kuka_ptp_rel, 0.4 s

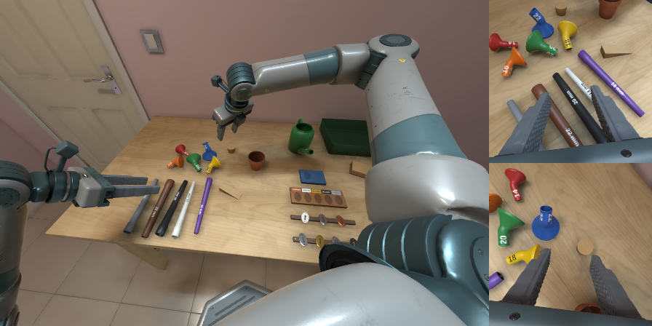R joints 109 45 -106 119 -106 72 62, 641 -207 163, 46 4 -89, 25 -97 9, 58. L joints 40 33 -21 132 -105 95 8, 524 99 140, 27 -66 -71, -86 -49 12, 59. Torso joints 621. Base. Head -26 46. Camera 128 -35 547, 63 -30 -72, -43 -90 0

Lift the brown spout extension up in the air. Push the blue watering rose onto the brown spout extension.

R: PTP_REL {A1 -4.81, A2 -7.97, A3 -0.87, A4 -7.60, A5 -4.90, A6 -2.31, A7 3.27}
R: GRIP(42.6)
L: PTP_REL {A1 12.01, A2 0.84, A3 -22.72, A4 -0.16, A5 -9.21, A6 7.22, A7 27.14}
L: GRIP(43.9)
